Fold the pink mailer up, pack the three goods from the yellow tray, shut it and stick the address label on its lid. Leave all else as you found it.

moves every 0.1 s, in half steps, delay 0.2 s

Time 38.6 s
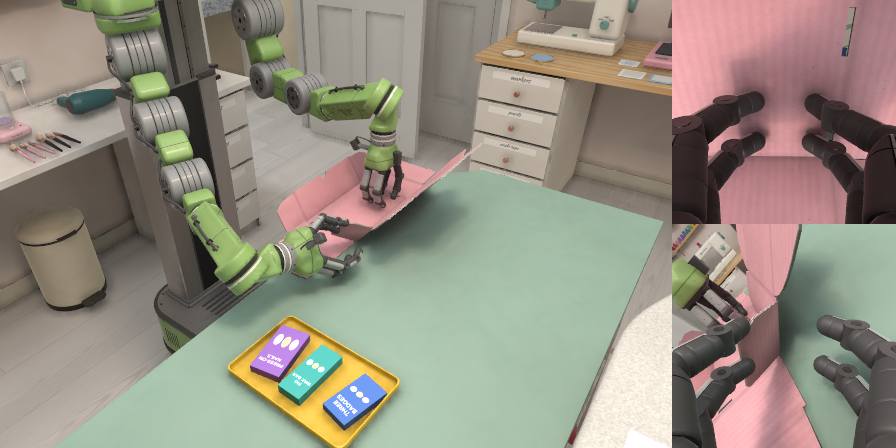C534 R502665476574524563538562431050t518467647i518533647m482533647r482467646e416644503 L524675535500600500562500579030t518523646i518477646m482477646r482523646e477629594

R523498542504498498500
R514500520502498499500 Li500497501
Li500497501
hold
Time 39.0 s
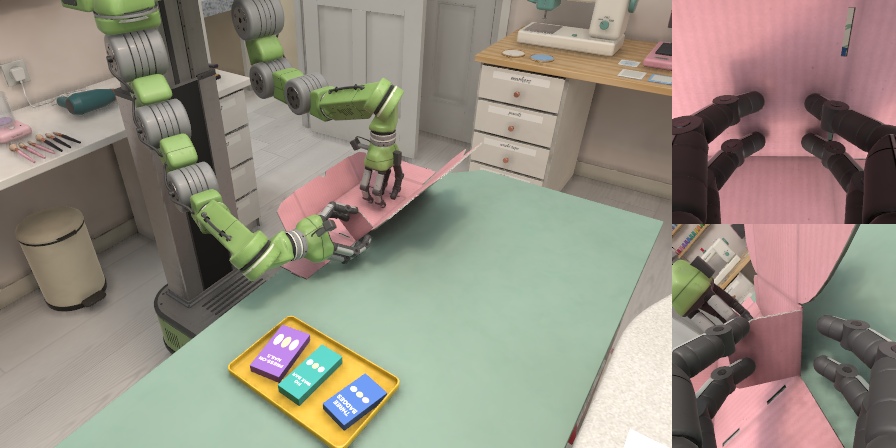C534 R506665487575521563539562432050t518467647i518533647m482533647r482468646e415651512 L524675535500600500562500579030t518523646i518477647m482477647r482523647e477629594

hold
R505500515t500506500i500495500m500494500r500505500
R513502527497500499500t500511500i500489500m500489500r500511500
R517506534493498495500t500512500i500488500m500488500r500512500
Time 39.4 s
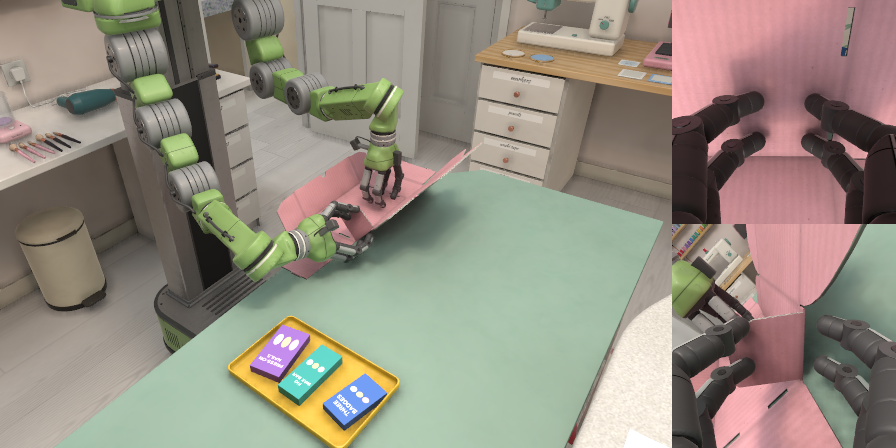C534 R507665488575520563540562433050t518467647i518533647m482533647r482467646e416651512 L524675535500600500562500579030t518523646i518477647m482477647r482523647e477629594

R517508530489496492500t500513499i500488500m500488500r500511500
R516512528487496491500t499507499i500498499m500497499r500502500
R516514528487496491500t499509497i500492497m500491497r500505498 Lr500498500
R514516524489496492500
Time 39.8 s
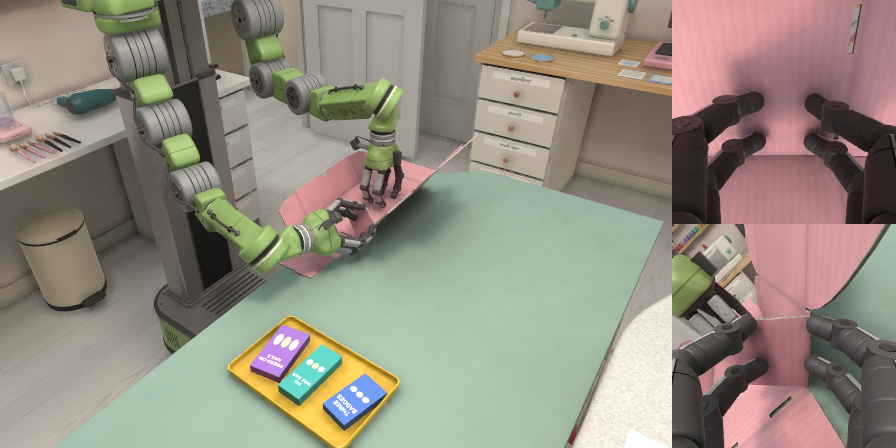C534 R509665492575520563542558431037t519472648i518525647m482525647r482479646e416652514 L524675535501600500562500579030t518523646i518477647m482477647r482525647e477629594

R513518522490496494500t499513496i500490498m500489498r500507498 Lr500496499
R512518521493496495500t498515496i500490498m500489498r500506498
R510516520494496496500t498516496i500489498m500489498r500506499 Lr500496499
R507516519496496500500t498518495i500489497m500488497r500505498
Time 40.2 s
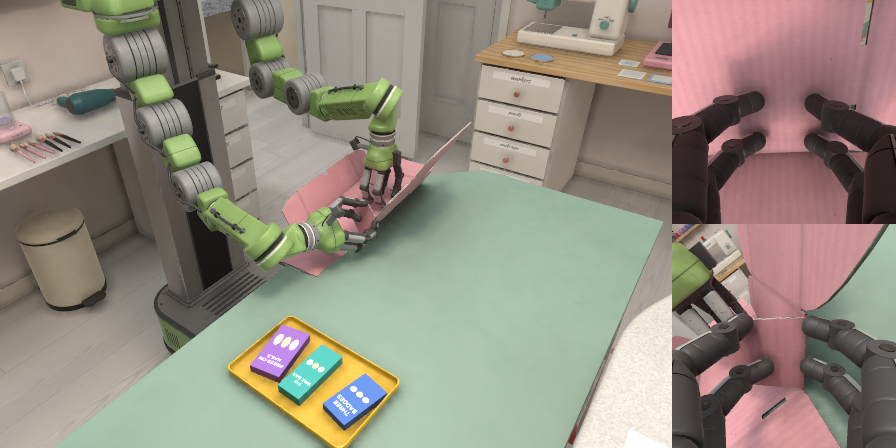C534 R512665495576520562547549427036t521470648i518521645m482520645r482485644e416653516 L524675535501600500562499579029t518523646i518478646m482478646r482525647e477629594

R506516517496496500500t498519495i500488497m500488497r500504499 Lt501500500m500498500r500498500
R504514516t497520495i500487497m500487496r500504499 Li500495502m500498501
R501514515t497519495i500490498m500490497r500501500 Lm500497501
Rt497519495i500491498m500489497r500501500 Li500494502r500501500
